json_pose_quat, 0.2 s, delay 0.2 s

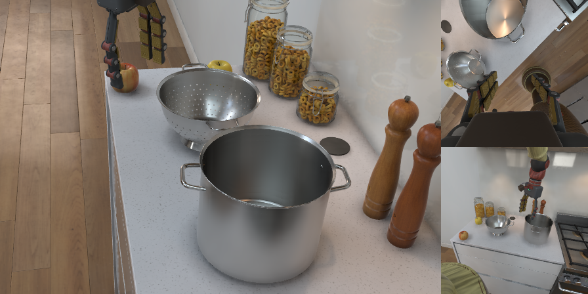R 544 238 344, 0 13 -99, 0 -99 -13, 84. Camera 1129 -479 833, -40 71 -58, 84 53 7
{"arm": {"position": [0.544, 0.238, 0.344], "rotation": [0.064, -0.998, 0.001, 0.002], "gripper": 0.084}}

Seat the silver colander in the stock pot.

{"arm": {"position": [0.520, 0.322, 0.280], "rotation": [0.122, -0.993, 0.001, -0.002], "gripper": 0.036}}
